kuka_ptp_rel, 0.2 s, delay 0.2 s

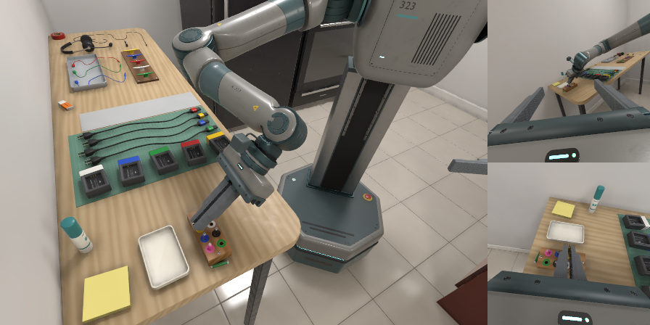R joints 67 50 -80 108 29 -97 -79, 689 -408 49, 50 -50 -71, -71 -71 0, 6. L joints 33 31 -22 108 107 -58 128, 598 51 215, 14 -99 -7, -99 -14 -8, 128. Torso joints 660. Camera 965 -260 514, -71 -16 -69, -27 96 6

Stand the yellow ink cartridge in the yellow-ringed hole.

R: PTP_REL {A1 -1.19, A2 -1.16, A3 -2.42, A4 0.08, A5 -6.22, A6 -2.02, A7 1.90}
R: GRIP(0.0)
